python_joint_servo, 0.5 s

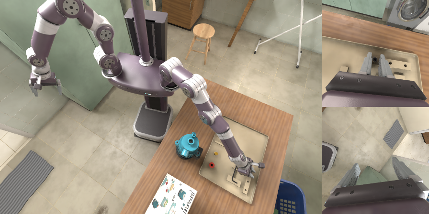R joints 43 -15 31 115 0 24 99, 324 -430 354, 32 -29 -90, 54 -73 42, 94. L joints 55 83 31 14 120 -17 74, 405 772 39, 18 69 -70, 97 -24 1, 23. Torso joints 746. Base. Camera 567 287 1004, -42 -14 -89, -26 97 -3
right.servo_j([0.746, -0.262, 0.532, 2.015, 0.007, 0.414, 1.730])
right.gripper.move(0.094)
left.servo_j([0.955, 1.442, 0.538, 0.249, 2.100, -0.293, 1.295])
left.gripper.move(0.023)
torso.move(0.746)
base.move(0.000, 0.000, 0.000)

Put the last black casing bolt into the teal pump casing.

right.servo_j([0.747, -0.262, 0.533, 2.015, 0.008, 0.414, 1.729])
left.servo_j([0.952, 1.368, 0.596, 0.265, 2.096, -0.298, 1.303])
left.gripper.move(0.000)
